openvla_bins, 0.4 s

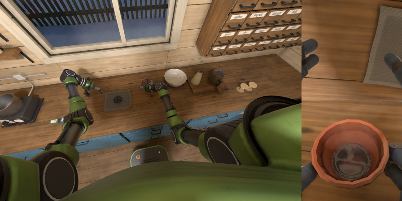R -48 -154 934, -26 -36 90, 93 -34 13, 57, tips 0 -38 145, 12 37 147, -12 34 147. L -477 -57 866, 0 50 86, 98 -16 9, 90, tips 0 54 146, 12 -53 147, -12 -53 147. Camera 812, 0 -50 -86

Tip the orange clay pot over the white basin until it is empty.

198 102 121 126 148 117 84 128 128 128 128 128 128 128 128 128 128 128 128 128 128 128 182 128 128 128 128 128 128 128 128 128
